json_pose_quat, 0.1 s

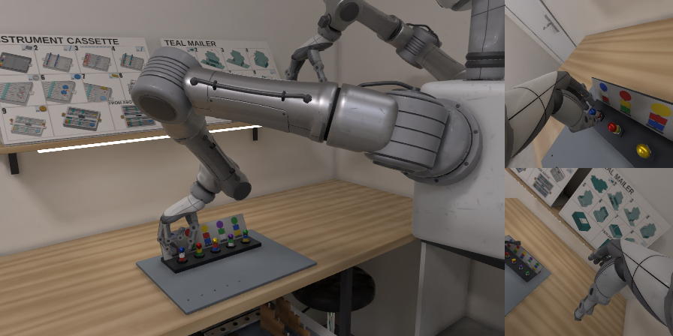R 545 -139 451, 0 0 -100, 100 0 0, 104, tips 9 -10 133, 25 112 135, 7 113 135, -11 113 131. L 660 240 63, 0 -2 -100, -65 -76 1, 19, tips 16 -33 134, 26 -68 135, 6 -68 135, -11 -43 71. Base. Camera -157 824 497, 67 -70 -23, -73 -69 -2
{"right": {"position": [0.545, -0.139, 0.451], "rotation": [0.000, -0.707, -0.707, 0.002], "gripper": 0.104, "thumb": [0.009, -0.010, 0.133], "index": [0.025, 0.112, 0.135], "middle": [0.007, 0.113, 0.135], "ring": [-0.011, 0.113, 0.131]}, "left": {"position": [0.660, 0.240, 0.063], "rotation": [0.007, 0.938, -0.346, 0.002], "gripper": 0.019, "thumb": [0.016, -0.033, 0.134], "index": [0.026, -0.068, 0.135], "middle": [0.006, -0.068, 0.135], "ring": [-0.011, -0.043, 0.071]}, "base": [0.000, 0.000, 0.000]}

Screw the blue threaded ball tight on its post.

{"right": {"position": [0.545, -0.140, 0.451], "rotation": [0.001, -0.707, -0.707, 0.001]}, "left": {"position": [0.661, 0.238, 0.063], "rotation": [-0.001, 0.994, -0.113, -0.002], "thumb": [0.015, -0.034, 0.134], "ring": [-0.011, -0.043, 0.072]}}
